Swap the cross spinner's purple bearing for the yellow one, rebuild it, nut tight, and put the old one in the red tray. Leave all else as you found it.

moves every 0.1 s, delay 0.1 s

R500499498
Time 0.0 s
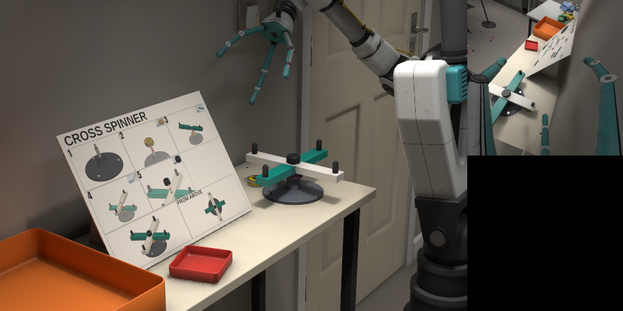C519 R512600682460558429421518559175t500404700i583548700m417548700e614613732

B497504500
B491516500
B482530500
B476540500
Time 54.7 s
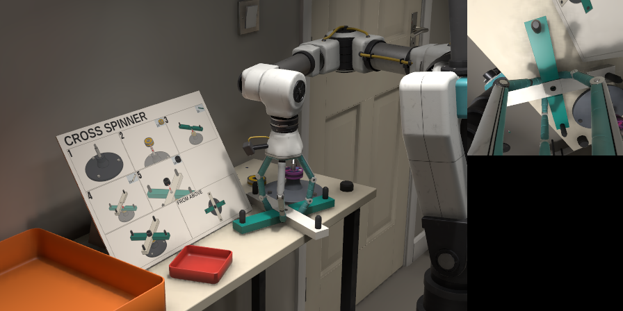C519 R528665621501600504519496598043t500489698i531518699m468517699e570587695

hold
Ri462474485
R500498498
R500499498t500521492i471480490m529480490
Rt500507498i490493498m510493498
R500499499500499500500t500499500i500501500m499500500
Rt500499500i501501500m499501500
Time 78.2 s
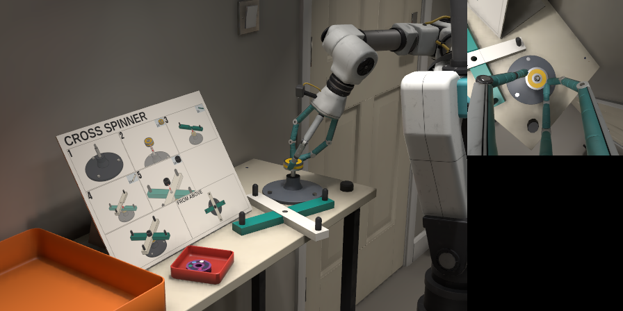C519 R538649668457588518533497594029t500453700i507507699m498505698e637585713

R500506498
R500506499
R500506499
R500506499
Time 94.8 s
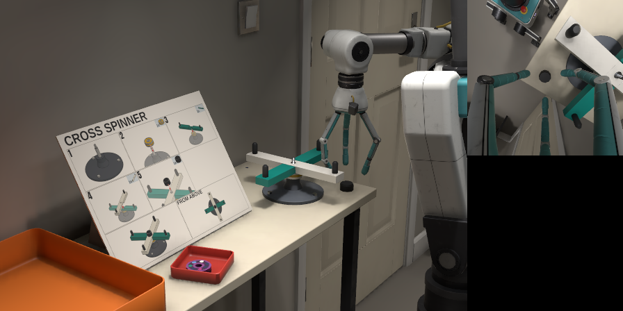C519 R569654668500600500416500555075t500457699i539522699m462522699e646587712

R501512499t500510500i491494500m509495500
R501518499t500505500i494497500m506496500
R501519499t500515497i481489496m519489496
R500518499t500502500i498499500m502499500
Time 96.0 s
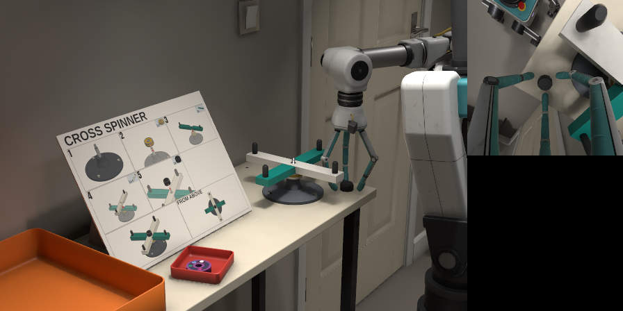C519 R570665668500600500416500555054t500466700i529516699m472516699e647591711

Rt500505500i496498500m504498500
hold
Rt500505500m504498500
Rt500505500i496498500m504498500
Rt500505500m504498500
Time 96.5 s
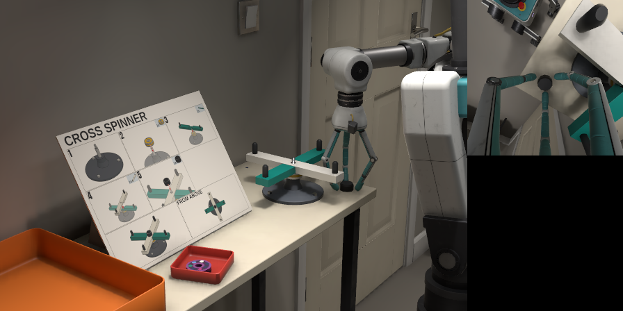C519 R570665668500600500416500555042t500473700i524514699m477514699e647591711

Rt500505500i497498500m503498500
Rt500505500i497498500m503498500
Rt500505500i497498500m503498500
Rt500505500i497498500m503498500
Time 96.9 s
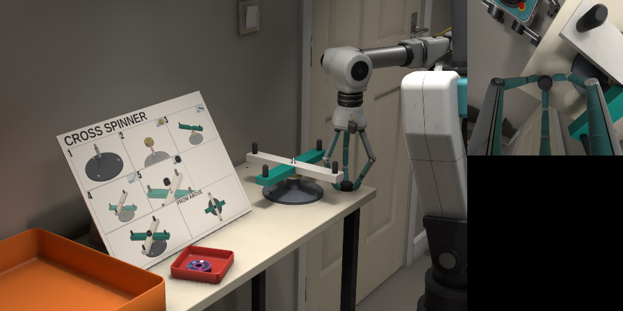C519 R570665668500600500416500555032t500480700i520512699m480512699e647591711

Rt500501500i497498500m499500500
Rt500502499i499500500m501499500
Rt500509497i491495497m511493497
Rt500515495i484491494m519489493
Ri484490494
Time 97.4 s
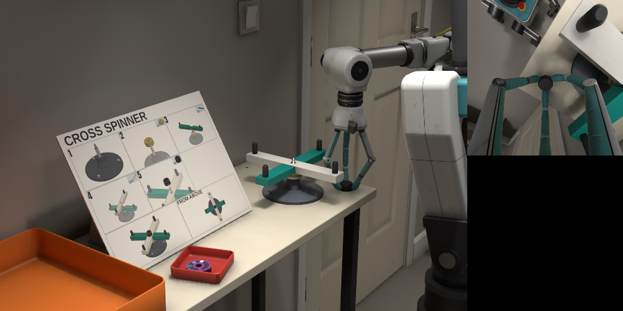C519 R570665668500600500416500555029t500482699i519511699m481511699e647591711

R500494499m516489494
R500485499500499500500
R500470499500494500500
R500454498500487500500
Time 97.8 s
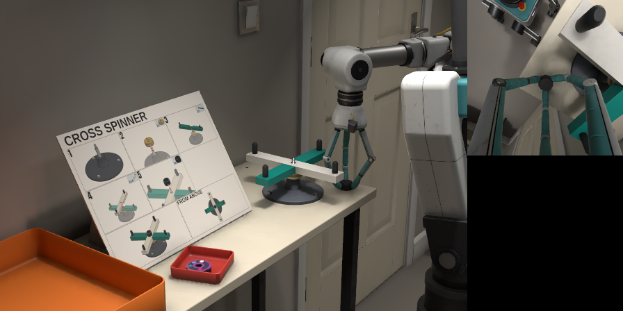C519 R570663668500600500416500554028t500482699i518511699m482511699e647590712

R494441498500479500500
R484434496500473500500i484489494m516488494e478479504
R467440494500468500500t500515495i482489493m518488493e460479507
R450454492500467500500t500517495i480487493m520486492
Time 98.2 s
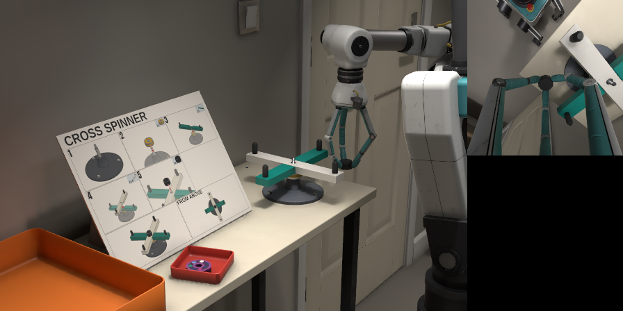C519 R567646668500600499406500535027t500482699i518511699m482511699e641584713

R437472490501467500500t500518494i479487492m521486491
R429487489501468500500
R433499489501472500500
R446508491500476500500
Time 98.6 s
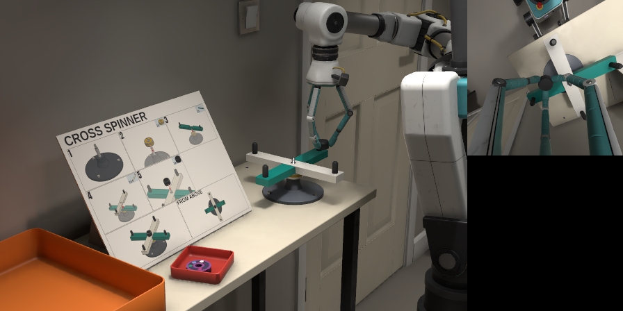C519 R548637665500600500400500500027t500482699i518511698m482511699e617581713

R464512494500482500500t500518494i478486491m522485491
hold
R493504498
hold
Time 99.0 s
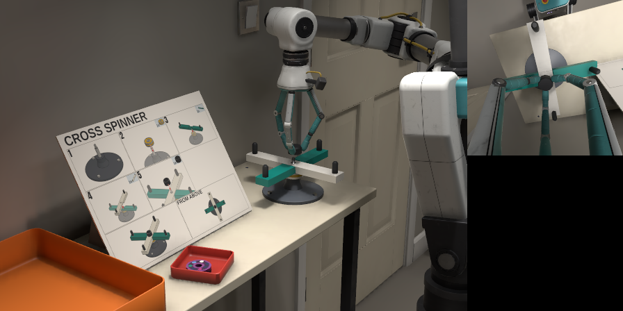C519 R536640664501600500402501481027t500482699i518511698m482511699e608583712

hold
hold
R501500498500500502500
R502502498501500503500
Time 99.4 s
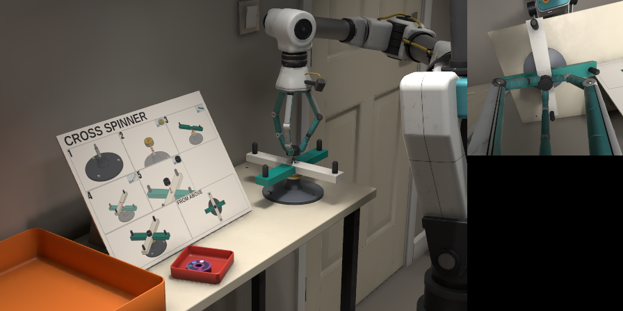C519 R536640664500600500402500480027t500482699i518511698m482511699e609583712

R503504498501500503500
R502505499
R501505499
R500505499
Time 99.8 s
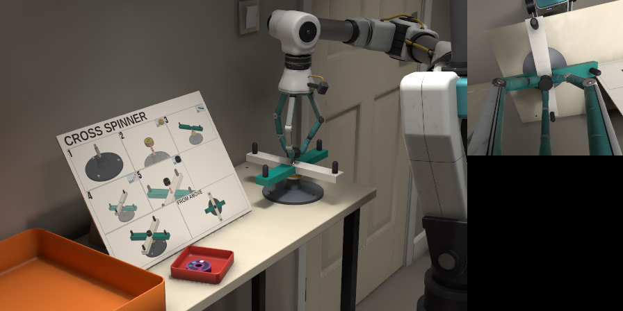C519 R537642664498600500402498480027t500482699i518511698m482511699e610584712

R500506499i479485491m522484491
R500506498
R500505498
hold
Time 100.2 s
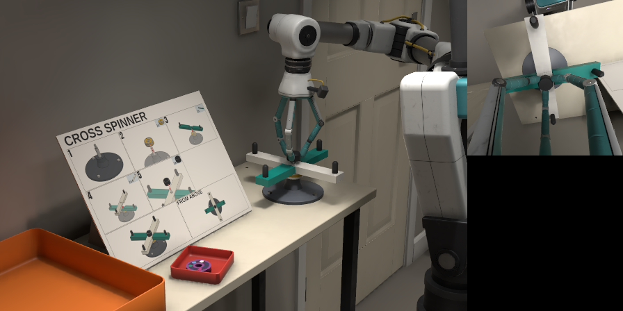C519 R537644664498600500402498480027t500482699i518511698m482511699e611585712

hold
R500500499500510500500
R500500499499521500500
R500500498499540500500e505498501
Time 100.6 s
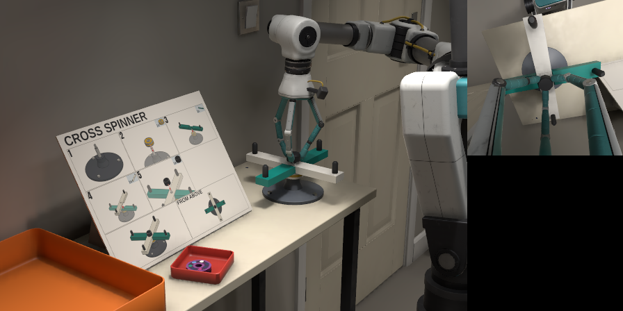C519 R536644664498600500401498488027t500482699i518510698m483511699e611585712

R500501498498556501500
R500500498498567501500
R500501498498572500500
R500501498498574500500
